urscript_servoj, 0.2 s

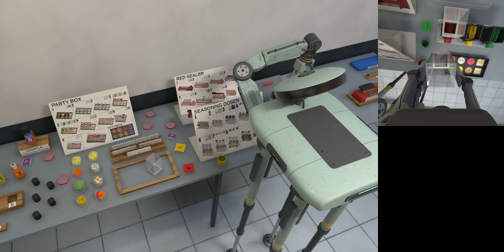R joints -11 120 64 101 -124 -108 -107, 497 -306 1099, 3 2 -100, 11 -99 -1, 55. Torso joints 611. Base. Camera -503 708 2107, 64 -25 -72, -36 -93 0
servoj([-0.1963, 2.0961, 1.1138, 1.7563, -2.1657, -1.8804, -1.8747])
rq_move(137)
set_torso([0.611])
set_base([0.000, 0.000, 0.0000])

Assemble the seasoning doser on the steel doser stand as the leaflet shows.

servoj([-0.0205, 2.0829, 1.1492, 1.6735, -2.1180, -1.8972, -1.9272])
rq_move(142)
